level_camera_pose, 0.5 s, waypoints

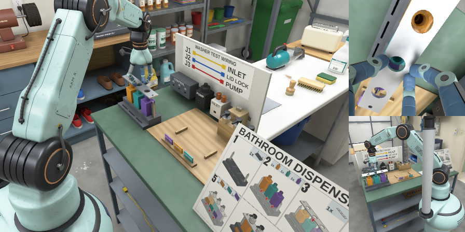R -135 516 971, -1 100 0, 80 1 60, 23, tips 0 -37 148, 8 8 148, -7 8 148. Base. Camera 679, 0 59 81, 100 -1 0
R466629493499600500580501560023t500500500i500500500m500500500 B500500500

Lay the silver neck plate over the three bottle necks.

R466631493498600500580501560008t500526490i496484494m502484495
